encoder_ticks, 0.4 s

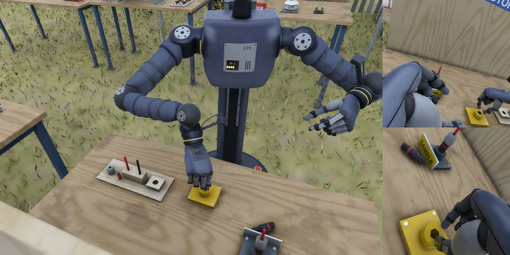R joints 61 39 -64 106 43 -72 40, 581 -113 58, 6 -1 -100, 93 36 5, 5, tips 15 33 124, 15 61 125, 6 44 74, -10 40 66, -21 39 59. L joints 20 56 -3 122 91 -51 46, 492 186 244, 3 -88 -48, -98 5 -16, 28, tips 15 -16 125, 15 -74 126, 6 -44 74, -10 -40 67, -21 -39 60. Torso joints 674. Base. Camera 1086 -73 705, -77 -11 -64, -10 99 -4
2737,2487,1323,3253,2542,1230,2499,5,15,33,124,15,61,125,6,44,74,-10,40,66,-21,39,59,2277,2688,2015,3436,3082,1464,2572,28,15,-16,125,15,-74,126,6,-44,74,-10,-40,67,-21,-39,60,674,0,0,2048

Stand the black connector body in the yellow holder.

2737,2487,1323,3253,2541,1230,2499,5,15,32,124,15,61,125,6,44,74,-10,40,66,-21,39,59,2276,2689,2015,3435,3082,1464,2572,21,15,-21,125,15,-71,126,6,-44,74,-10,-40,65,-21,-39,60,674,0,0,2048
